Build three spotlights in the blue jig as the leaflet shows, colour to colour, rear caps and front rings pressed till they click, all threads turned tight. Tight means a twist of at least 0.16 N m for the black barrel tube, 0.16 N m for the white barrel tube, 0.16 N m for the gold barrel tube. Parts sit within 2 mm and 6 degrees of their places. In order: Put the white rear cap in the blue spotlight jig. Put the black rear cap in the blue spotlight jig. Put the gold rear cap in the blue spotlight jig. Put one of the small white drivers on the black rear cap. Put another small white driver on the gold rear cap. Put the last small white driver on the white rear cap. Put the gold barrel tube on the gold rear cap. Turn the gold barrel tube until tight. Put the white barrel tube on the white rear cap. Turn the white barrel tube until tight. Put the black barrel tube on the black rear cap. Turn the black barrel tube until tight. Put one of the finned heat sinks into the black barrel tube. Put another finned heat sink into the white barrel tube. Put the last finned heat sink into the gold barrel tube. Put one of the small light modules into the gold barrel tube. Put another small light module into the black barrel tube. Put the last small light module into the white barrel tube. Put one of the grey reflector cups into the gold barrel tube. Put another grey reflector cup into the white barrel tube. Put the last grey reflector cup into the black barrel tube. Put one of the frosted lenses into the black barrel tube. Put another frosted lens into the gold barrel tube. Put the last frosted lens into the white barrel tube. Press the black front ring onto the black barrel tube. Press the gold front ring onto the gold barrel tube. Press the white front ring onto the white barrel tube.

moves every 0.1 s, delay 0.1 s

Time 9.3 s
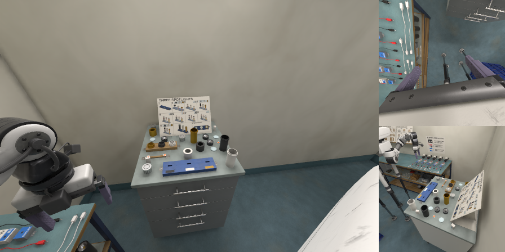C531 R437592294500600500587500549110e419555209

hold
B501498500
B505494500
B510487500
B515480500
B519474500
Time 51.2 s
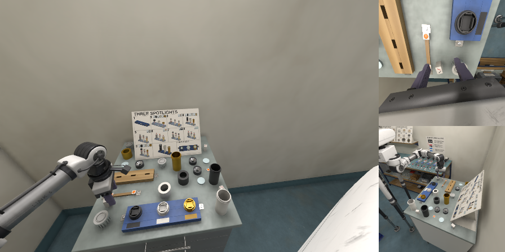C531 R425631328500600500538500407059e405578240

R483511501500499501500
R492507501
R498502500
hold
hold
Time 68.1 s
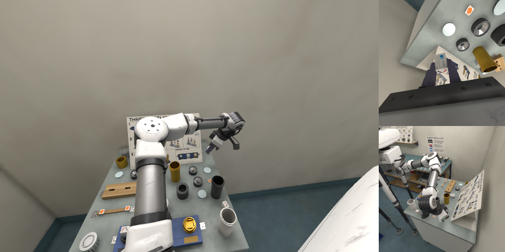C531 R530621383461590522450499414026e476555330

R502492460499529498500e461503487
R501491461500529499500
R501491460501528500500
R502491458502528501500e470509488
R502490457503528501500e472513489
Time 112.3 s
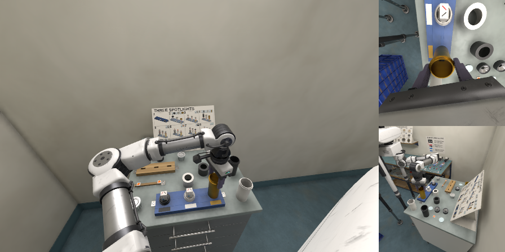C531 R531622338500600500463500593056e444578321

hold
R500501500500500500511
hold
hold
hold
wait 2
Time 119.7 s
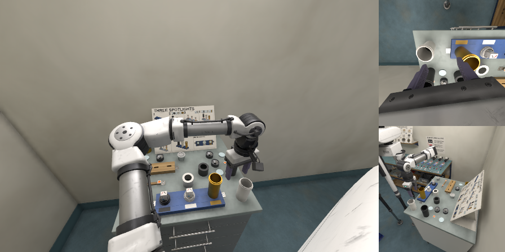C531 R552612338500600500409500459071e463557326

R523506499500464500500e521505509
R523511500500468500500e520510510
R517516501501479500500e515508507
R509517500501489500500e508506504
R504511499
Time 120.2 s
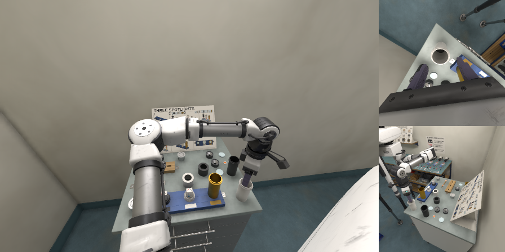C531 R564616337500600500446500416071e474558330

hold
R500500500
hold
R500501500
R500508501
R500515501
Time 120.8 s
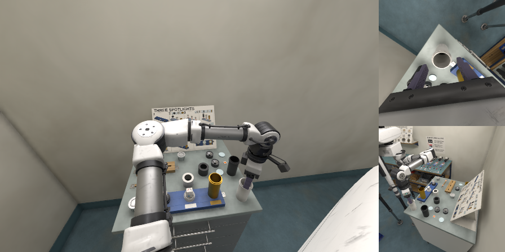C531 R565620337500600500449500414071e475559330

R500519501
R500519501
R500513501e499504501
R500508500e498500500
R500504500
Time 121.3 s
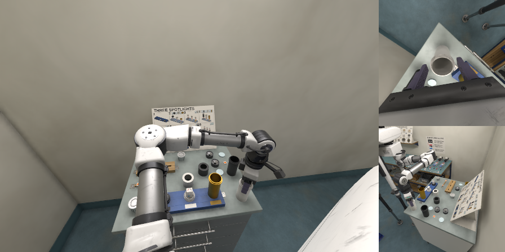C531 R565628338500600500449500414071e475563332

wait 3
R500500500500500500460
R500500500500500500460
R500500500500500500460
hold
R500500500500500500460
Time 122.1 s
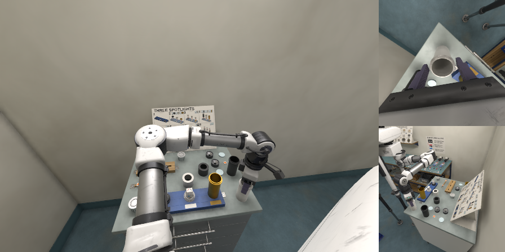C531 R565629338500600500449500414060e475563332

R500500500500500500460
R500500500500500500490
R500500500500500500490
R500500500500500500490
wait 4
R500487500
R500473500
R500461499e499483495
R499454499e499478493
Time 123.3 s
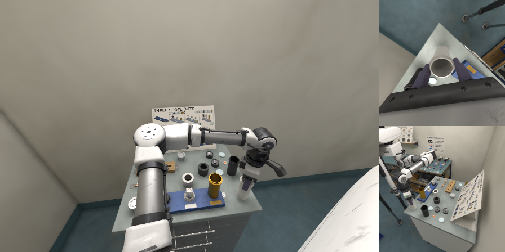C531 R565621338500600500449500414056e474559331

R496449499499498500500e497476491
R491448499499493500500e493478490
R479454498500483500500e484490491
R469463498500474500500e474492488
R465474498499467500500e470487483
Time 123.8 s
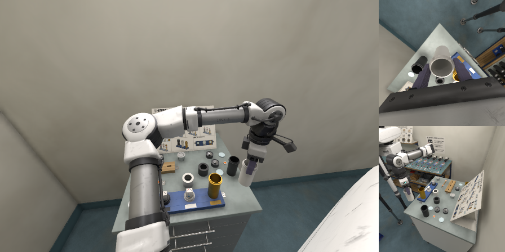C531 R560597337500600500461500408056e471551327

R465483498499463500500e470486481
R468490498500462500500e472498486
R470494499500461500500e475500487
R471497499499461501500
R472497499499462501500e477500486
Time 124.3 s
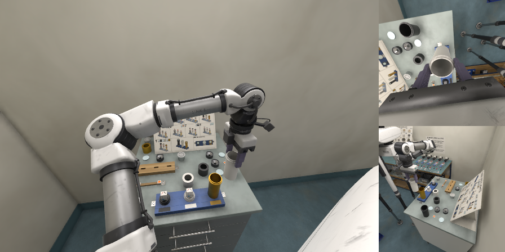C531 R542588336501600501528500404056e455547318

R472498498500462500500e477503486
R472500499500462500500e476496480
R472501499500462500500e477501482
R471502498499461500500e477505483
R469504499499461500500
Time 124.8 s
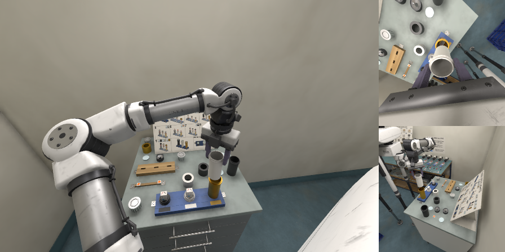C530 R525588336500600501589500453056e439547307

R467508499500462500500
R465517498500464500500e474507475
R465525498500467500500e473520480
R473532499499477500500
R483535499499488501500
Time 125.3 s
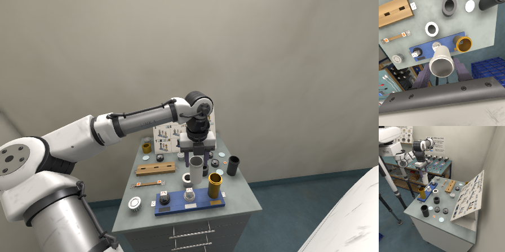C530 R508595335500600501599500514056e428551296

R493530500500495501500
R498523500
R499512500
hold
R500500500
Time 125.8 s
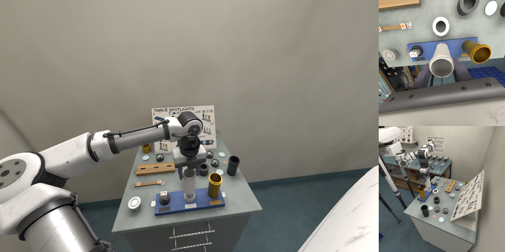C531 R504609334500600500597500525056e424557294

hold
hold
R500503500
R500507499
R500512499
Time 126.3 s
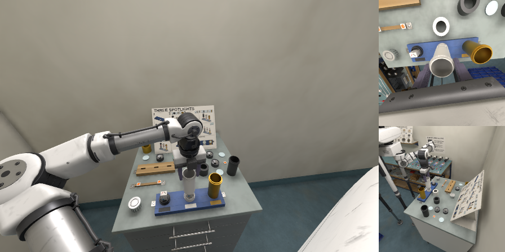C531 R504610334500600500597500525056e424557294

R500516500
R500516500
R500513500e499502500
R500509500
R500506500
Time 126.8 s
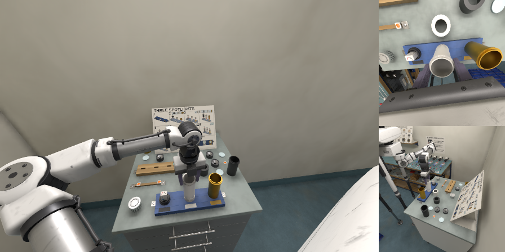C531 R504618334500600500597500525056e423561295

R500505500
R500505500
R500505500
R500504500
R500502500
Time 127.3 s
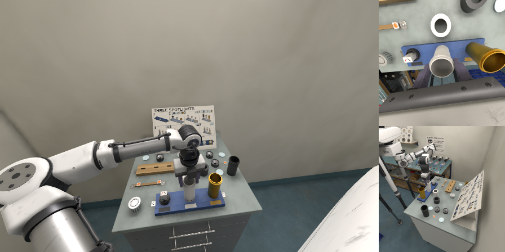C531 R504621334500600500597500525056e423562295

hold
hold
R499501500500505500500
R500501501500513500500
R500501501500524500500
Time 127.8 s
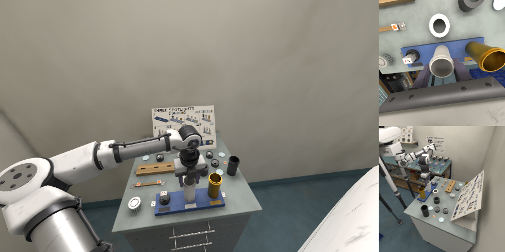C531 R504621334500600500598500520056e423562295

R500501500500535500500e499511503
R500501500500545500500
R500501500500551500500e499516504
R500501500500553500500
R500502500500553500500e500515504
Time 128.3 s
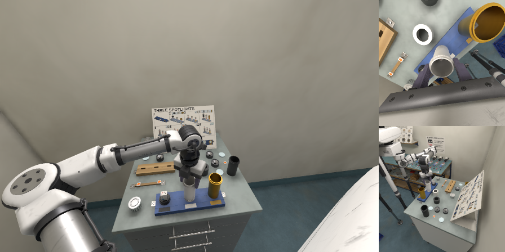C531 R504620334500600500584500446056e422569297

R500502500500553500500
R500502500500554500500
R500502500500554500500e500510502
R500502500500554500500e500493498
R500502500500553500500
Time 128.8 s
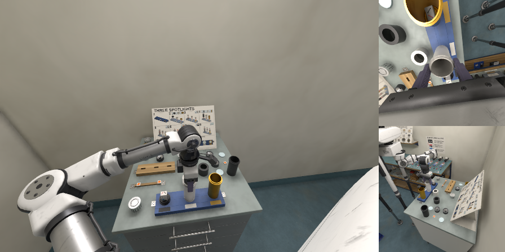C531 R504620335500600500501500400056e422576299

R500502500500553500500e501507502
R500502500500554500500e500496499
R500502499500554500500e501494499
R500502499500553500500
R500502499500553500500e501508502
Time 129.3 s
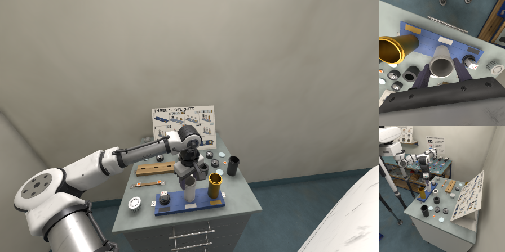C531 R504621335500600500411500454056e422576299

R500502499500554500500e501494499
R500502499500554500500e500497499
R500502499500553500500
R499502499499553500500e502514504
R499502499499554500500
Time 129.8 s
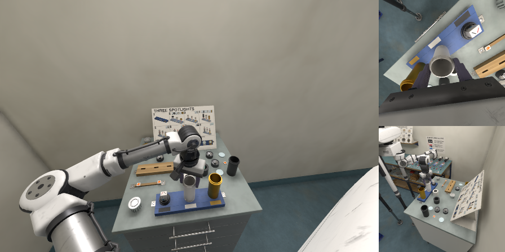C531 R504621335500600500409500541056e422577299

R499502499500550501500e500511502
R499502499500531501500
R499502499500511500500
hold
hold
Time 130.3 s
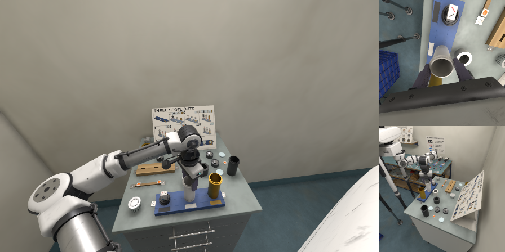C531 R504621335501600500446500584056e423581301

R500500500500500500500
hold
hold
hold
R500500500500500500512
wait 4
